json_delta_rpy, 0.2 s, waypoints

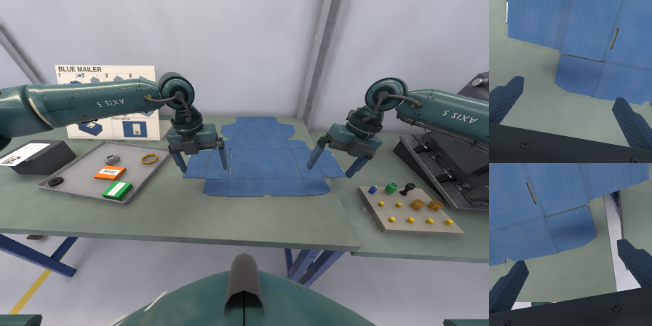R 451 -245 87, -3 22 -98, -8 -97 -22, 110. L 459 115 90, 0 -11 -99, 0 -99 11, 110. Base. Head 0 41. Camera 113 0 405, 75 0 -66, 0 -100 0

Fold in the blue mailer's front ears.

{"right": {"position": {"x": 4.9, "y": -13.9, "z": 0.2}, "rotation": {"roll": -5.5, "pitch": -0.8, "yaw": 3.5}}, "left": {"position": {"x": 0.0, "y": 0.1, "z": 0.2}}, "base": {"forward": 0.0, "left": 0.1, "turn_left": 0.0}, "head": {"pan": -0.1, "tilt": 0.0}}
